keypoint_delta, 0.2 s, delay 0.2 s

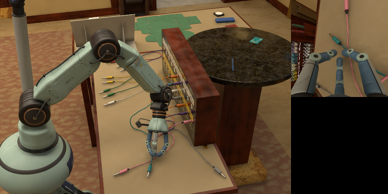R -1 1043 1042, -13 74 -66, 16 67 73, 16, tips 0 -16 147, 14 8 147, -14 8 147. Base. Camera 1085, -2 58 81, 100 4 0

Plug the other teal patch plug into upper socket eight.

R490504484498497497500503504t500500500i500501500m500500500
